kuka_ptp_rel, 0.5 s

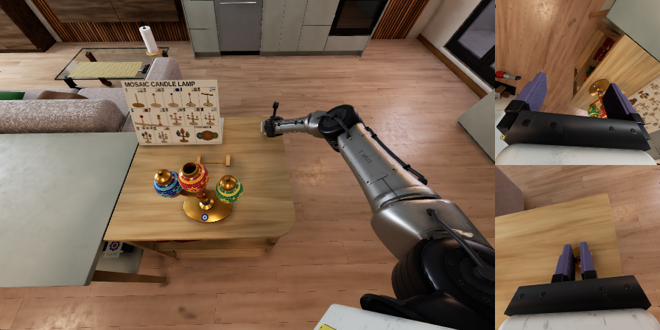R joints 73 45 -122 50 43 -30 -82, 653 -586 47, 54 -46 -71, -65 -76 0, 13. L joints 116 64 -96 119 108 -99 124, 420 310 445, 0 0 -100, 93 -36 0, 94. Torso joints 398. Base. Camera 212 -46 753, 40 -36 -84, -66 -75 0

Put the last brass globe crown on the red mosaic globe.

R: PTP_REL {A1 8.72, A2 7.81, A3 0.02, A4 17.03, A5 -4.20, A6 -6.16, A7 -2.04}
R: GRIP(0.0)
